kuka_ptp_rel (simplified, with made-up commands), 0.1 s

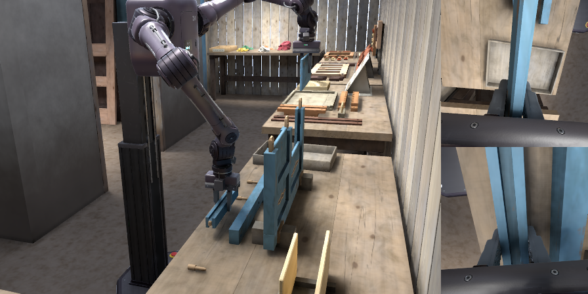R joints 64 47 -124 96 -38 -22 44, 327 -245 55, -1 0 -100, 100 -1 -1, 32. L joints 131 45 -137 90 -74 27 36, 527 336 449, 0 0 -100, -100 1 0, 18. Torso joints 875. Base. Camera 738 -1518 692, -30 91 -30, 95 30 -3

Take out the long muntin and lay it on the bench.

R: PTP_REL {A1 -1.37, A2 -1.17, A3 0.01, A4 -2.17, A5 1.15, A6 0.43, A7 -0.56}
R: GRIP(0.0)
L: GRIP(0.2)
